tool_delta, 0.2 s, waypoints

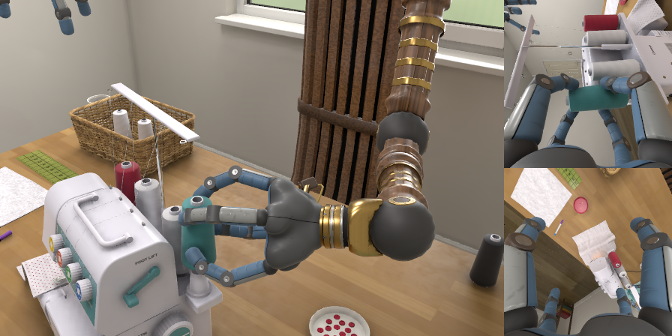R -409 186 898, 0 100 0, 78 0 -62, 195, tips 0 -110 179, 109 0 179, 0 109 179, -109 0 179. L -76 411 559, -96 15 24, 27 69 67, 65, tips 0 45 178, 38 2 177, -1 -40 177, -45 0 178. Camera 1457, 0 50 87, 100 0 0

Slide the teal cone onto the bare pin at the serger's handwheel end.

R500500500500500500500 L487513505499499500485t500494498i492493497m506509497r508506497
